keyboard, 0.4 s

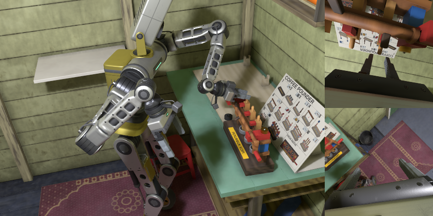R -9 740 879, 40 91 -14, -32 0 -95, 110. L 328 897 1376, 92 37 14, -15 1 99, 33. Base. Camera 1162, -4 57 82, 100 7 0

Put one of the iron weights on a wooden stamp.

L> d6 r20 w38 k8 q11 j16 z29
